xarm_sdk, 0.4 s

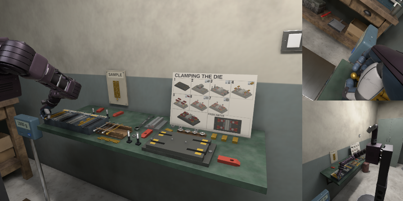R 391 232 36, -19 3 -98, 10 99 1, 9, tips 14 24 91, 14 55 91, 6 36 63, -8 34 55, -18 32 49. Base. Camera -344 -832 469, 87 40 -29, 40 -92 -5
arm.set_servo_cartesian([391.5, 232.3, 36.0, 179.7, -11.2, 174.1])
arm.set_gripper_position(99)
arm.move_thumb(14.1, 23.7, 90.7)
arm.move_index(14.5, 55.1, 91.4)
arm.move_middle(5.6, 36.4, 62.6)
arm.move_ring(-8.1, 33.9, 55.3)
arm.move_little(-18.2, 32.4, 49.5)
base.move(0.0, 0.0, 0.0)

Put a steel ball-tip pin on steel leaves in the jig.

arm.set_servo_cartesian([384.4, 229.5, 46.8, 179.7, -11.2, 174.2])
arm.set_gripper_position(82)
arm.move_thumb(14.2, 25.2, 90.6)
arm.move_index(14.6, 53.7, 91.3)
arm.move_middle(5.6, 36.4, 62.7)
arm.move_ring(-8.1, 34.0, 55.2)
arm.move_little(-18.0, 32.4, 49.3)
base.move(0.0, -0.2, 0.0)
